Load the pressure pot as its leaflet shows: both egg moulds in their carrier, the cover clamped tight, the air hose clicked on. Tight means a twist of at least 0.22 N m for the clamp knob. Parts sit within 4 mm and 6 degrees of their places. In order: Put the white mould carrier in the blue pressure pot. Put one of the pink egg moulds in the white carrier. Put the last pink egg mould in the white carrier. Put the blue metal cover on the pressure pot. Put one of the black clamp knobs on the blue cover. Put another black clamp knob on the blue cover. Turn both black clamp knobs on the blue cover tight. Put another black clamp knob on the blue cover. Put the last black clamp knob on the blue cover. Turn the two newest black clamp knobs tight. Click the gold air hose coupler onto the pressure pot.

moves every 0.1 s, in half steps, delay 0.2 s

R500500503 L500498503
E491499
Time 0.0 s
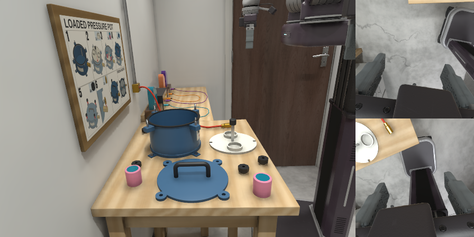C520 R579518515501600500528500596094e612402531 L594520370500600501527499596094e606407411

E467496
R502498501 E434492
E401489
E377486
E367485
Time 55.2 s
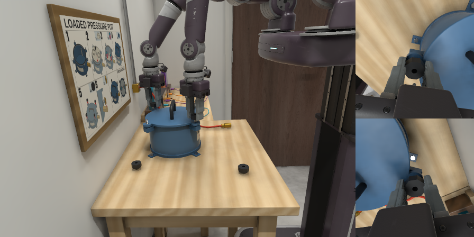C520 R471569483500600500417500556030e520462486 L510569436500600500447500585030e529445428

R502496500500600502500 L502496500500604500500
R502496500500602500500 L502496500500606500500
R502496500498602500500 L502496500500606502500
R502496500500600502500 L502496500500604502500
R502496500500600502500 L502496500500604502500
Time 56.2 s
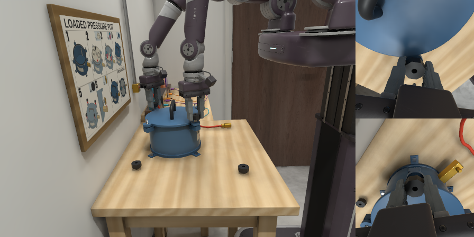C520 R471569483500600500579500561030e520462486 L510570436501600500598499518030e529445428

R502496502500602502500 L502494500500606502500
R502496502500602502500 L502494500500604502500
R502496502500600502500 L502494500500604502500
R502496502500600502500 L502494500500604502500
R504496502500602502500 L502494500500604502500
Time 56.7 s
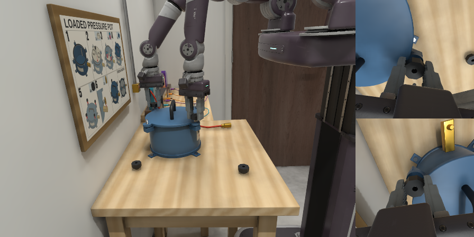C520 R471569483501600500596499471030e520462486 L511570436501600500569499428030e529445428

R504496502500602502500 L502494500500604502500
R504496502500594502500 L502494500500598502500
R504496502500558502500 L502494500500562502500
R504496502500522502500
hold
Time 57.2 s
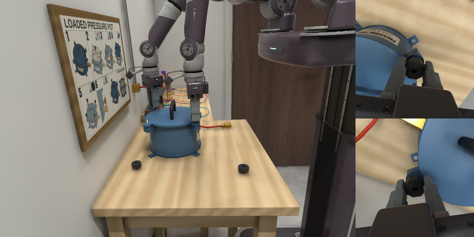C520 R471569483501600500544500410030e520462486 L511570436501600499492499400030e529445428

hold
R504496502500454500515 L502494500502458502515
R504496502500410500512 L502494500502414502512
R504496500500394502500 L504494500500396502500
R502498500500394502500 L504498500500394500500
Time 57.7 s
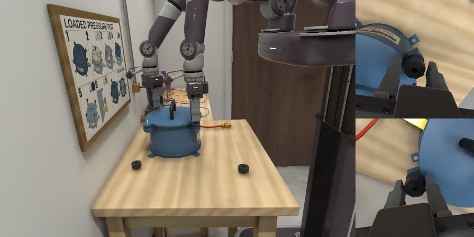C520 R471569483501600500568499427042e520462486 L510569437500600500521500402045e530444428

R500498500502394500500 L502500500500394500500
R500498498502394500500e502506498 L500500498500394500500e492500502
R502498498500396500500 L502498500502394500500
R502498500500396500500 L504498500502394500500
R504500500500394500500 L504500500500396500500
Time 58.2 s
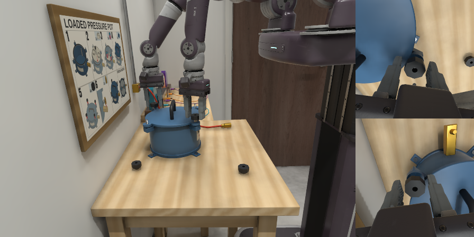C520 R471569483500600500596500527042e520462486 L510569437500600500597500474042e529444428

R504498500500394500500 L502498500500396500500
R502496500500396500500 L502498498502396500500
R502496500500396500500 L502498498502394500500
R502498498502396500500 L502498500502396498500
R502498498502394500500 L502498500500396498500
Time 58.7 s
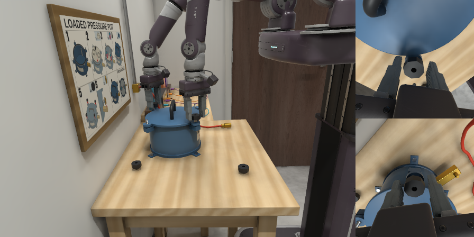C520 R471569483500600500531500595042e520462486 L511569437500600500575500566042e529444428

R502498500500394500500 L502498500500394500500
R502498500500396500500 L502498500500394500500
R502498500500396500500 L502498500502396500500
R504498500500396500500 L502498498502396500500
R504498500500396500500 L502498498500396500500
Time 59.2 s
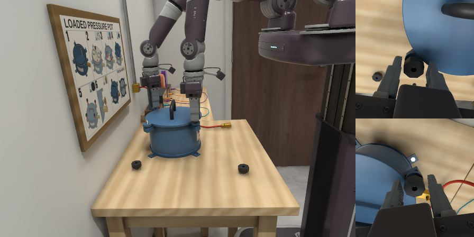C520 R471569483500600500445500583042e520463486 L511569437500600500496500600042e529444428

R502498498502394502500 L502498500500394500500
R502498498502394502500 L502498500502394500500
R502496500500396500500 L502498500502396500500
R502496500500396500500 L504498500500396500500
R502498500500396500500 L502498500500396500500
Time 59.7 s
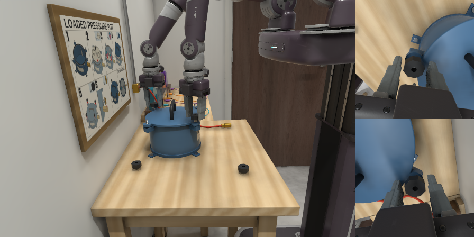C520 R471569483500600500400500500042e521463486 L510569437500600500414500551042e529444428

R504498500502394500500 L502498500500394500500
R502498500502394502500 L502500498500394500500
R502498498500396500500 L502500498500396500500
R502498498500402500500 L502498500502404500500
R502498500500440500500 L502498500500440502500
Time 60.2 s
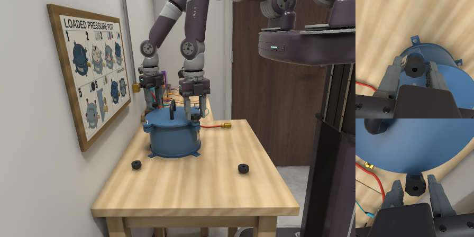C520 R471569483501600500445500417042e521463486 L511569436501600500410500457042e529444428

R504498500500478500500 L502498500500478502500
hold
hold
R502498500500502500460 L502498498500500500460
R502498500500500500460 L502498498500500500460
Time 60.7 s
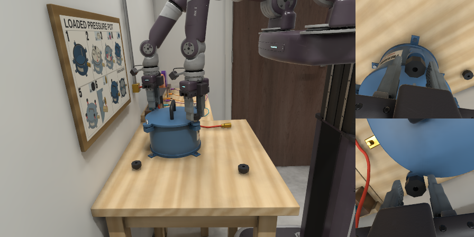C520 R471569483501600500470500405042e521463486 L510569437500600500425500434042e529444428

R502498500500500500463 L504498500500500500469
hold
R504498500500508500500 L504498498500508498500
R504498500500544500500 L504498498498544500500
R502498500500584500500 L504500498498584500500
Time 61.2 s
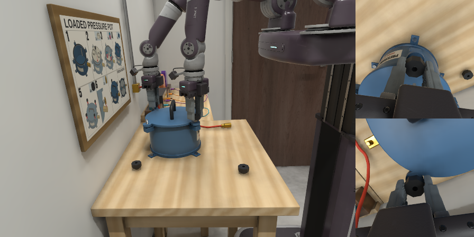C520 R471569483501600500468500405030e521463486 L510569437500600500424500435030e529444428

R502498500500602500500 L504500498498602500500
R502498500500604500500 L504500498498606500500
R502498500500604500500 L502500498498606500500
R502498500500606500500 L502500498498606500500
R502498500500606500500 L502500498498604502500
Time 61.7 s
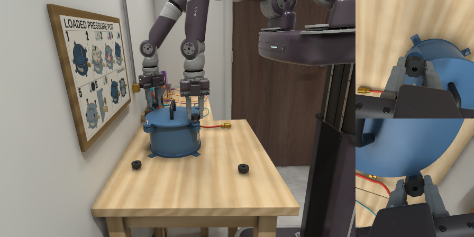C520 R471569483501600500406500466030e521463486 L511569437500600501402500519030e529444428

R502498500500606500500 L502500498498604502500
R502498500500604500500 L500500498498606502500
R502498500500604502500 L500500498498606502500
R502498500500606502500 L500500498498606502500
R502498500500606500500 L500500498498606504500
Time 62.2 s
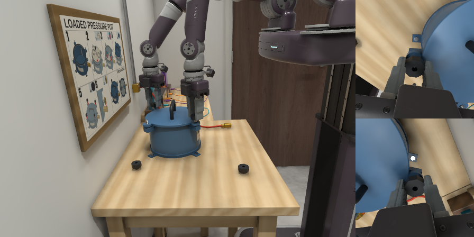C520 R471569483500600500420500559030e521463486 L511569437501600500461500592030e529444428

R502498500500604500500 L500500500500604504500
R502498500500604502500 L500500500500604502500
R502498500500606502500 L500500500500604502500
R502498500500606500500 L500500500500606502500
R502498500498604500500 L500500500500604502500
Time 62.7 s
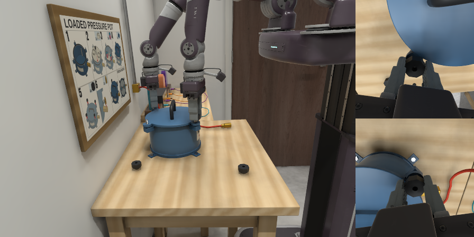C520 R471569483500600500506500600030e521463486 L511569436501600500556499583030e529445428

R502498500500606502500 L500500502500604502500
R502498500500606500500 L500500502500604502500
R502498500498606500500 L500500502500606502500
R502498500498604502500 L502500502500604502500
R502498500500604502500 L502500502500604502500
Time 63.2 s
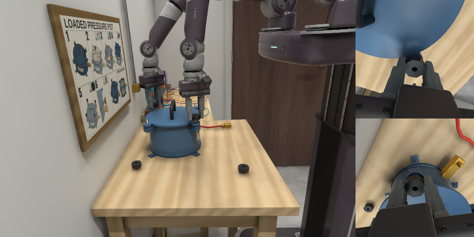C520 R471569483500600500587499550030e521463486 L511569436501600500600499499030e530445428

R502498500500604502500 L502500502500604502500
R502498500498606502500 L502500502500606502500
R502498500500604502500 L502500502502606502500
R502498500500606502500 L504500502502606502500
R502498500500606502500 L504500500500604502500
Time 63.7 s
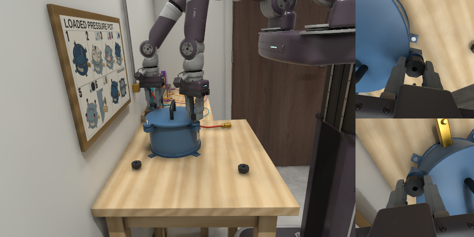C520 R471569483501600500590500456030e521463486 L510569436501600499554499416030e530445428

R502498500500598502500 L504500500500596502500
R502498500500562502500 L504500500502560502500
L504500500502522500500
hold
hold
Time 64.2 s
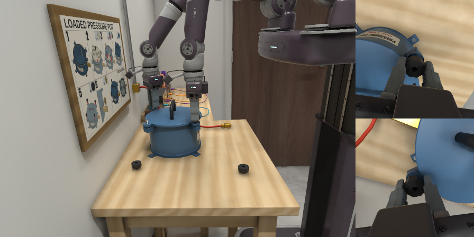C520 R471569483501600500542500409030e521463486 L510569436500600500491500400030e530445428

R502498500500456500515 L504500500502456500514
R502498500500412500512 L504500500502412500512
R502498500500394502500 L502498500502394500500
R502498500500394502500 L502498500500392500500
R502498500502394500500 L502498500500394500500
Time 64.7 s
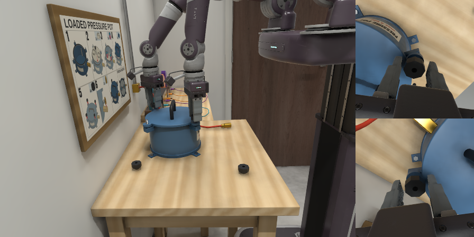C520 R471569483500600500582500442042e521463486 L511569436500600500541500409042e530445428

R502498500502394500500 L502498500500394500500
R502498498500394500500 L502498498500394500500
R502498500500394500500 L502498500500396500500
R502498500500394500500 L502498500502396500500
R502498500500394500500 L502498500502396500500
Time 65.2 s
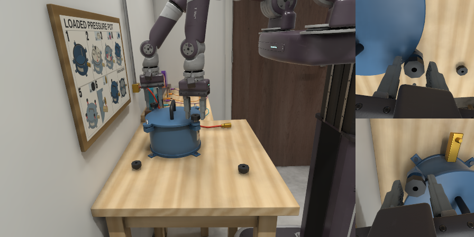C520 R470569483500600500593500537042e521463486 L510569436500600500599500484042e530445428

R502498500500396500500 L502498498500396500500
R502498498502396500500 L502498500500396500500
R504498498502394500500 L502500500500394500500
R504498500500394500500 L502500500502394500500
R502498500500394500500 L502498500502394500500
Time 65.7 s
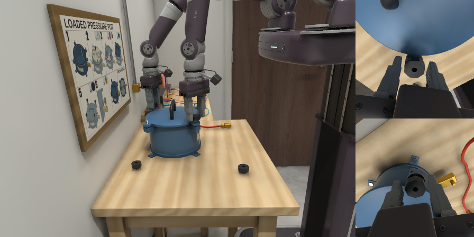C520 R470569483500600500520500598042e521463486 L510569436500600500568500574042e530445428

R502498500502394500500 L502498500500396500500
R504498500502394500500 L502498498500396500500
R504498500500396500500 L502498498502396500500
R502498498500396500500 L502498500502394500500
R502498498500394500500 L502500500502396500500
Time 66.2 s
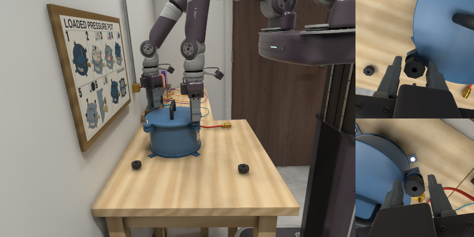C520 R471569483500600500429500570042e521463486 L510569436500600500476500597042e530445427

R502498500502394500500 L502500500500396500500
R502498500502394502500 L502498500500396500500
R502498500500394502500 L504498500502396500500
R502498500500396500500 L504498498502394500500
R502498500500394500500 L502498498500394500500
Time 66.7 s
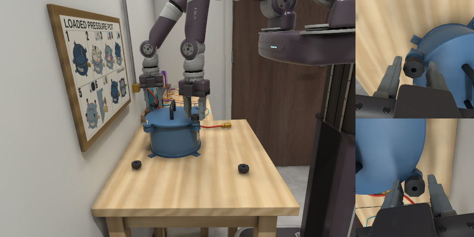C520 R470569483500600500402500478042e521463486 L510569436500600500406500534042e530445427

R502498498500394500500 L502498500500396500500
R502498500502396500500 L502498500500396500500
R502498500502402502500 L502498500502402500500
R502498498500438502500 L502498498500438500500
L502498498500478500500
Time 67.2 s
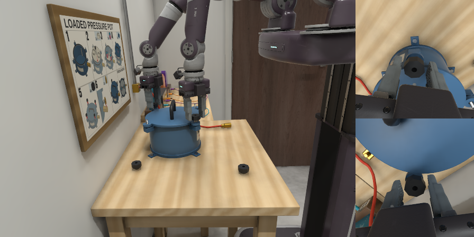C520 R470569483500600500463500407042e521464486 L510569436500600500419500441042e530445427

R502498500500498500500
L502500500
R502498500500500500460 L502500500500500500460
R504498500500500500460 L502498500500500500460
R504498500500500500462 L502498500500500502469
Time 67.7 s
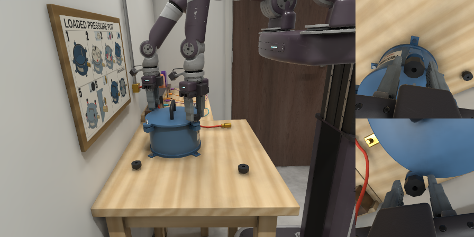C520 R470569483500600500472500404037e521464486 L510569436500600500425500433031e530445427

hold
R504498500500508500500 L502498498500508500500
R504498500500546500500 L502498500500544500500
R504498500500584500500 L502498500500584500500
R504498500498602500500 L502498500500602500500
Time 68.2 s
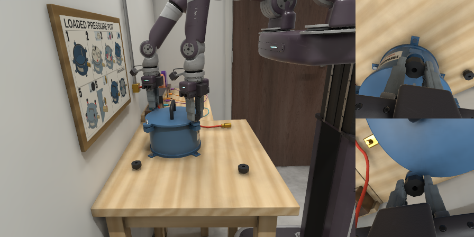C520 R470569483500600500459500409031e521464486 L510569436500600500417500444030e530445427

R502498498498606500500 L502498500498604502500
R502498498500606500500 L502498500498604502500
R502498498500604500500 L502498500500604502500
R502498500500604500500 L502498500500604502500
R502498500500606500500 L502498500500606502500
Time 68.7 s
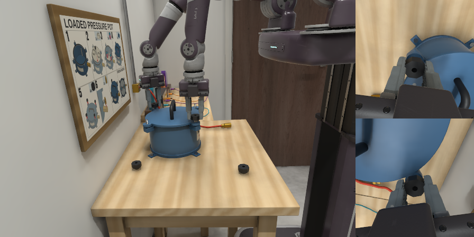C520 R471569483500600500402500482031e521464486 L511569436500600500407500536030e530445427

R502498500500606500500 L502498500500604502500
R500498500500606500500 L502498500500604502500
R500498500500604502500 L502498500500604502500
R500498500500604502500 L502498500500604502500
R500498500498606500500 L502498500500604502500
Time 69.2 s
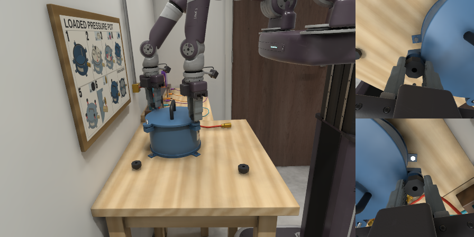C520 R471570483500600500432500573031e521464486 L511570436501600500479500598030e530445427

R500498500498606502500 L502498500500606502500
R500498500500606502500 L502498500500606502500
R500498500500606500500 L502498500500604502500
R500496500498606502500 L502498500500604502500
R500496500500604502500 L502498500500604502500
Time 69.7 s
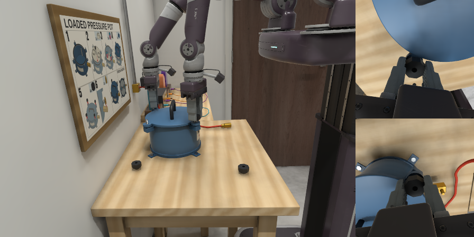C520 R471570483500600500524500597030e521464486 L511570436501600500570499571030e530445427

R500496502500604502500 L502498500500604502500
R500496502500606502500 L502498500500606502500
R500496502500606502500 L502500500500606502500
R500496502500606502500 L502500500500604502500
R500496502500606502500 L502500500500604502500
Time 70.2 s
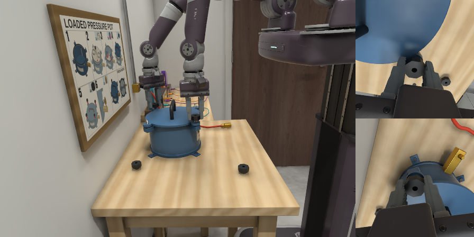C520 R471570483500600500594499533030e521464486 L511570436501600500598499481030e531445427

R502496502500606502500 L502500500500606502500
R502496502500606502500 L502500500500606502500
R502496502500606502500 L502500500500604502500
R502496502500604502500 L502500500500604502500
R502496502500598502500 L502500500500598502500
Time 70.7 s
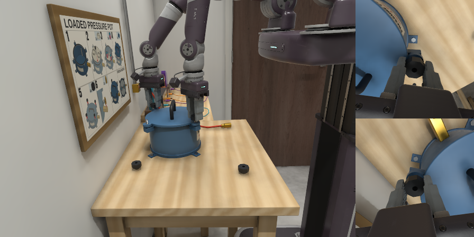C520 R471570483501600500579499439030e521464486 L511570436501600499538499408030e531445427

R502496502500562502500 L502500500502560502500
Re492498498 L502500500502522502500e486498505
hold
hold
hold
